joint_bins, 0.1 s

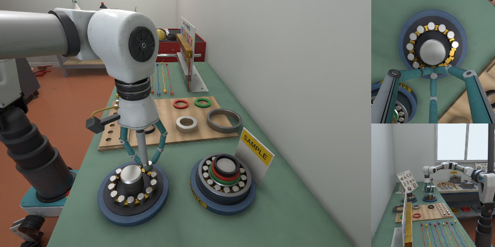R joints 116 55 -110 109 100 -84 -50, 582 -290 921, 0 1 -100, -20 98 1, 10, tips 0 -6 200, 6 3 199, -18 11 199. Torso joints 284. Base. Camera 657 -576 1270, 5 80 -60, 100 -4 3

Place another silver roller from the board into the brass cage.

128 128 128 128 128 128 128 0 128 128 128 128 128 128 128 128 128 128 128 128 128
